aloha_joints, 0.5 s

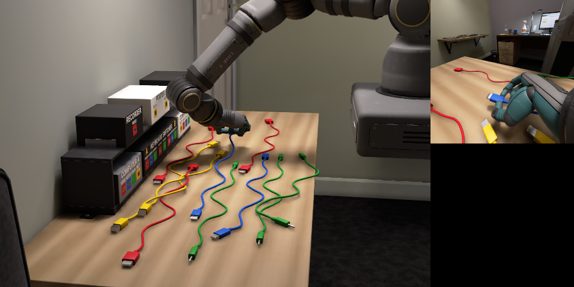R joints 28 79 35 73 103 -95 41, 446 -197 793, 13 -71 -70, -99 -15 -4, 5, tips 15 26 90, 15 51 92, 5 38 53. Torso joints 580. Base. Camera 239 1168 1165, 17 -95 -28, -98 -18 -1
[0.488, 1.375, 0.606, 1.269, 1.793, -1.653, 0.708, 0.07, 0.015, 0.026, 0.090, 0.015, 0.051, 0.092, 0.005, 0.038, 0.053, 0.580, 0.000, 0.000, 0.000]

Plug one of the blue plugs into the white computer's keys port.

[0.510, 1.267, 0.536, 1.493, 1.560, -1.565, 0.519, 0.00, 0.015, 0.030, 0.088, 0.016, 0.046, 0.089, 0.005, 0.038, 0.052, 0.579, 0.000, 0.000, 0.000]
